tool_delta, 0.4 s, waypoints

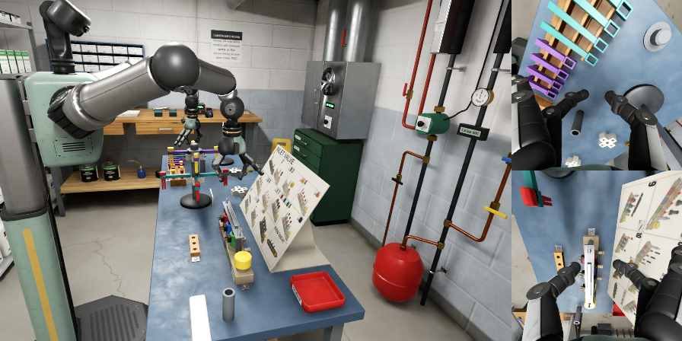R -67 369 931, 1 100 0, 93 -1 37, 49, tips 0 -34 144, 23 103 129, 0 32 146, -23 103 129. L -335 443 1604, 0 100 -1, 70 1 72, 24, tips 0 22 145, 23 -100 132, 0 -20 147, -23 -103 129. Base. Camera 564, 2 35 94, 100 -5 0

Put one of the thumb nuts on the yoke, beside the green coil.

R598584427500496500499t500500500i500500500m500500500r500499500 L500501500500500500501t500501500i500496496m500500500r500500500
